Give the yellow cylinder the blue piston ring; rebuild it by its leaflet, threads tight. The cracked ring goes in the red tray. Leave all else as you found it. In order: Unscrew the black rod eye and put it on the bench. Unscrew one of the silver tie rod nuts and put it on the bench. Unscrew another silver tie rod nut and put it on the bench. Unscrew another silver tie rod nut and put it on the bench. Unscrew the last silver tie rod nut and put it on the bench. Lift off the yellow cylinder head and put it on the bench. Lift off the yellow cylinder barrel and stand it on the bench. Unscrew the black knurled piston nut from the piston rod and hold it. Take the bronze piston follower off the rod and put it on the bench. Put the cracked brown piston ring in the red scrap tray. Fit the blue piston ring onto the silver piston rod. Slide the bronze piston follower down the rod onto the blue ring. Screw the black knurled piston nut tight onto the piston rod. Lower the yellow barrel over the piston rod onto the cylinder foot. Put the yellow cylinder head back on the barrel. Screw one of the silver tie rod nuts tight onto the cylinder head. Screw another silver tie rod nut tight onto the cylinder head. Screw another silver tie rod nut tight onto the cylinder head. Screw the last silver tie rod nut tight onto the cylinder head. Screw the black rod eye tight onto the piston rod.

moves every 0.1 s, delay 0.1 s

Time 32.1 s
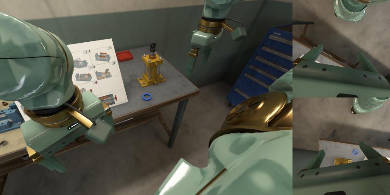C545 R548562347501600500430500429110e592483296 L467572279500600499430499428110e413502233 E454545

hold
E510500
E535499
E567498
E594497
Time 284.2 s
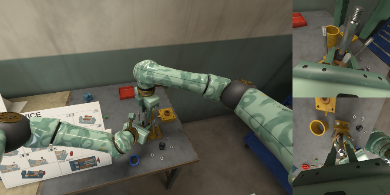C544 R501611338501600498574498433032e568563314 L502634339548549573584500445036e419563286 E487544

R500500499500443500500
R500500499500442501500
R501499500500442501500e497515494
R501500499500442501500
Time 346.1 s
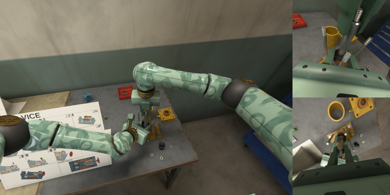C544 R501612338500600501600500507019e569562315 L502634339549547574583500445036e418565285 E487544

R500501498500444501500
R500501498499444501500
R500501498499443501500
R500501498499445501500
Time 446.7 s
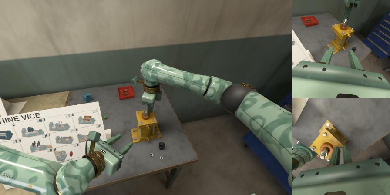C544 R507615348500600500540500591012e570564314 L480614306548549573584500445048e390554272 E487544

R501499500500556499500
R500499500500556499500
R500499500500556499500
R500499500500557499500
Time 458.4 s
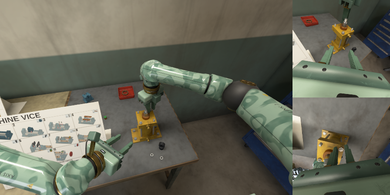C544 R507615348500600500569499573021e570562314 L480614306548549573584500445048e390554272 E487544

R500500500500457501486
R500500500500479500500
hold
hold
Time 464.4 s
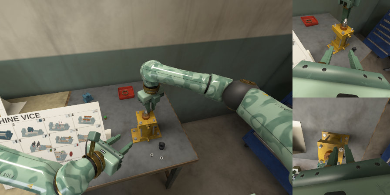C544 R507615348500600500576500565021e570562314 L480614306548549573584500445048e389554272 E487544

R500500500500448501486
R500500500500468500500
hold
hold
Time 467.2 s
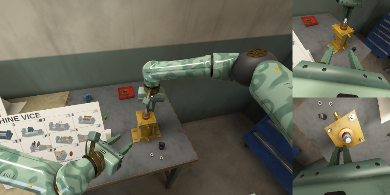C544 R507616347499600499401499517012e569541318 L480614306548549573584500445048e389554272 E487544

R499498502501552500500
R499498503501531500500
R499498503501511500500
R499498503501502500504
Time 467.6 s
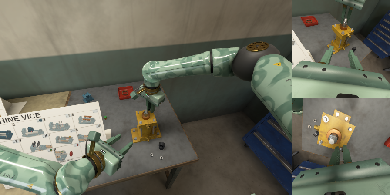C544 R507616347499600500429500570012e567537318 L480614306548549573584500445048e389554272 E487544

hold
hold
hold
R499498502501499501510
R499498502501499501509
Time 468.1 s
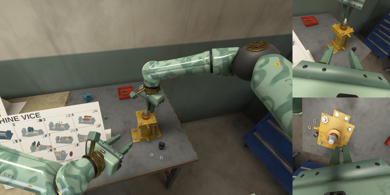C544 R507616348499600500429499571022e567537318 L480614306548549573584500445048e390554272 E487544

hold
R500499499
R500499499500487500500
R500500500500464500500
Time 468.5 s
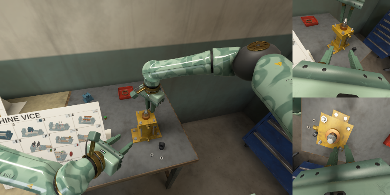C544 R506616348498600500427499568021e568537318 L480614306548549573584500445048e390554272 E487544

R501500500500448500500
R501500499500443500500
R500500499500443500500
R500500499500445500500
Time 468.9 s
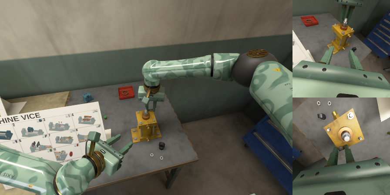C544 R506616348499600499400499497021e569541318 L480614306548549573584500445048e389554272 E487544

R500500499500444500500
R500500499500443501500
R500500499500444501500
R501500499500443500500e500507499
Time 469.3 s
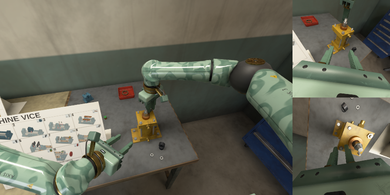C544 R506616348499600498447498416021e570548317 L480614306548549573584500445048e390554272 E487544

R501500500500444500500
R500499500500444501500
R500500499500443501500
R500500499501444500500
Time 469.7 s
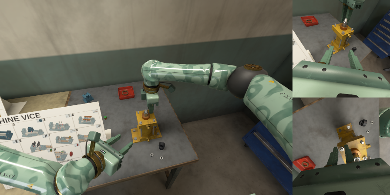C544 R507616348500600498520498402021e570551317 L480614306548549573584500445048e390554272 E487544

R500500499501444500500
R500500500500444501500
R500500500500444501500
R500500500500443500500
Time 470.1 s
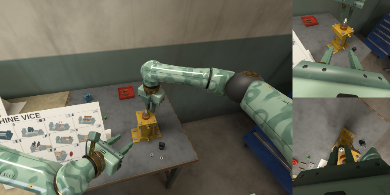C544 R507616348500600499588499452021e570556316 L480614306548549573584500445048e390554272 E487544

R500500499500444500500
R500500499500444501500
R500500499500443501500
R500500499500443501500
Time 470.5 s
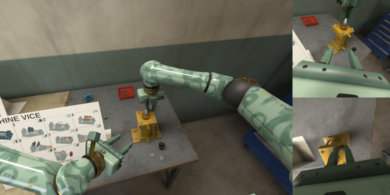C544 R507616348501600500588499547021e570561315 L480614306548549573584500445048e390554272 E487544

R500500499500444501500
R500500500500445501500
R500500500500457501486
R500500499500479500500
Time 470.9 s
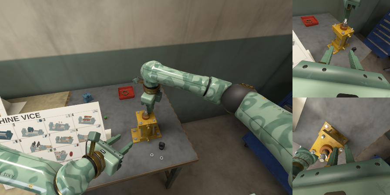C544 R506616348500600500529500596014e570565313 L480614306548549573584500445048e390554272 E487544

hold
hold
R500500500500513500500
R500499500500536500500
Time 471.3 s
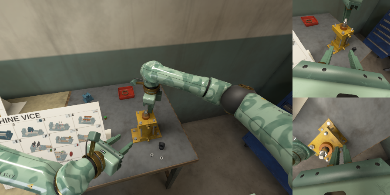C544 R506616348500600500528500596012e569565313 L480614306548549573584500445048e390554272 E487544

R501499500501552499500
R501499500500556499500
R500499500500556499500
R500499500500555499500
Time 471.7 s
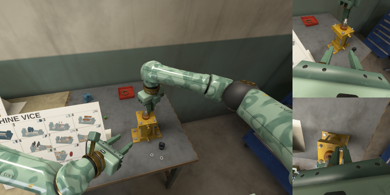C544 R507616348500600500587500549012e570562314 L480614306548549573584500445048e390554272 E487544

R500499500500555499500
R500499500500555499500
R500498500500556499500
R500498500500556499500
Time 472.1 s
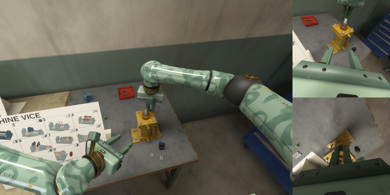C544 R507616348500600500594500466012e570558315 L480614306548549573584500445048e389554272 E487544

R500498500500556499500e499486503
R500498500500555499500
R499498500500556499500
R499498500500556499500
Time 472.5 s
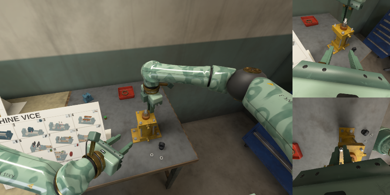C544 R507616348500600499536499407012e570553317 L480614306548549573584500445048e389554272 E487544

R499498501500556500500
R499498501500556500500
R499498501500555500500
R499497501500556500500
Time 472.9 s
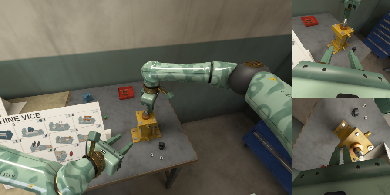C544 R507616348500600499452499412012e570549317 L480614306548549573584500445048e389554272 E487544

R499497501500556500500
R499497502500556500500
R499497502500555500500e497484501
R499497502501556500500
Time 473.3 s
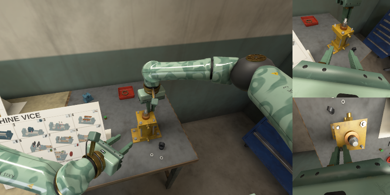C544 R507616348499600499402499480012e569544318 L480614306548549573584500445048e389554272 E487544

R499497502501556500500
R499497502501555500500
R499496503501555500500
R499496503501556500500
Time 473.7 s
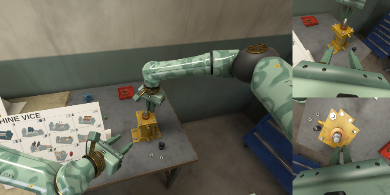C544 R507617347499600500427499569012e567537318 L480614306548549573584500445048e389554272 E487544

R499496503501544500500
R498496502501520500500
hold
hold
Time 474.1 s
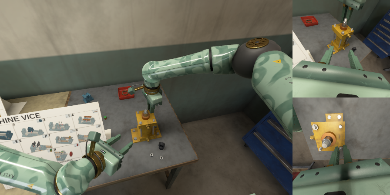C544 R507617347500600500459500591014e566535318 L480614306548549573584500445048e389554272 E487544

R497496502501501501510
R497496502501501501507
hold
hold
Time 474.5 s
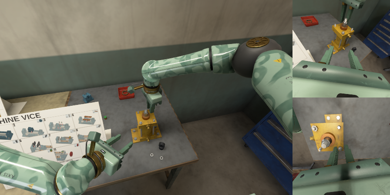C544 R507616348499600501461499592021e566534318 L480614306548549573584500445048e390554272 E487544

R500498500500498500500
R500487499500492500500
R500475496500483500500
R501469487500470500500
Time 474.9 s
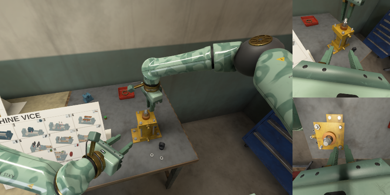C544 R507610347499600501449499586021e568532317 L480614306548549573584500445048e390554272 E487544

R502469477500458500500
R502474468500452500500
R502480461499449499500
R502486456499448499500
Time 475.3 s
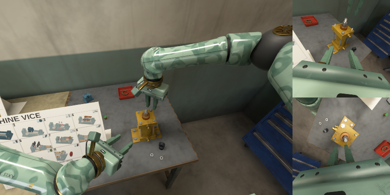C544 R507600336499600501409498542021e573528316 L480614306548549573584500445048e389554272 E487544

R502492453499448500500
R503499453499448500500
R503505456500450499500
R502511465500458499500
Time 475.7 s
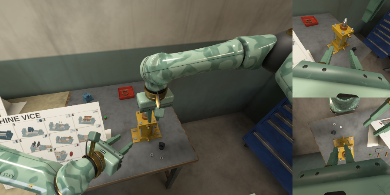C544 R508597317499600500407499464021e579529315 L480614306548549573584500445048e389554272 E487544

R501517476499464500500
R500526487499464500500
R500534495499460500500
R500540498500455500500
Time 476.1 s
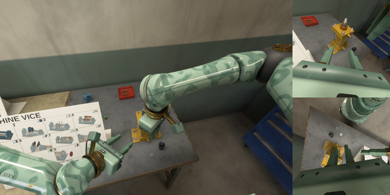C544 R508607308499600500443499418021e579537316 L480614306548549573584500445048e390554272 E487544

R501545499500450500500
R501545499500449500500
R500546499500448501500
R500545499500449501500
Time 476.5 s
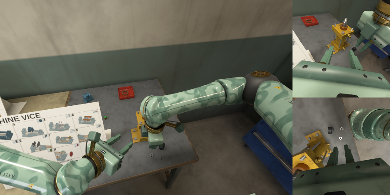C544 R508626308500600499516499401021e578555314 L480614306548549573584500445048e390554272 E487544

R501543499500452501500
R500536500501461501500
R500528500501472501500
R500521499500480501500
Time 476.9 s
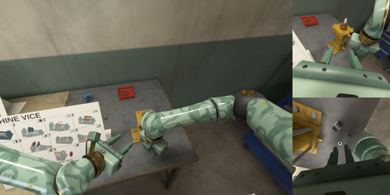C544 R508644308500600498574499432021e577569311 L480614306548549573584500445048e390554272 E487544

R501515499500487501500
R500508500501493500500
hold
R500499500
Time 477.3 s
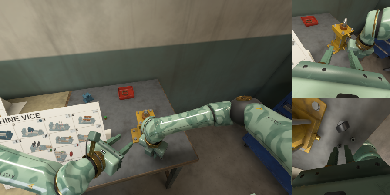C544 R508649308500600499584499446021e576573309 L480614306548549573584500445048e390554272 E487544

hold
hold
R499504502500501501500
R498509504501502501500
R499509503
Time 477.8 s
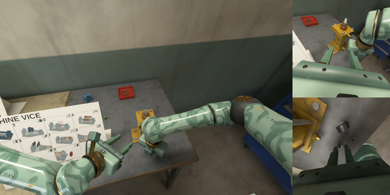C544 R508650308499600499584500446021e576573309 L480614306548549573584500445048e390554272 E487544

R500507500
hold
hold
R500500500
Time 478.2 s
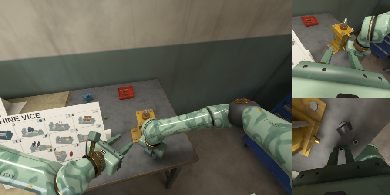C544 R508653309499600500583500445021e576575308 L480614306548549573584500445048e390554272 E487544

R500500500500500500487
hold
hold
hold
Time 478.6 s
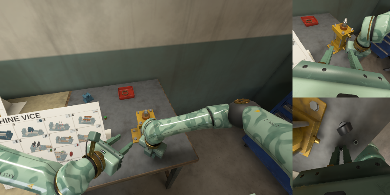C544 R508653309499600500583501445012e576575308 L480614306548549573584500445048e390554272 E487544

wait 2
R500486500500490500500
R500472500500477500500
R500463502500463500500
R501458505500451500500
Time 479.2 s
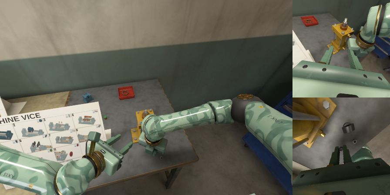C544 R508645309499600500594501467012e577571309 L480614306548549573584500445048e390554272 E487544

R501457509500448500500
R501456514500446500500
R502458519500446500500
R502461522500447500500
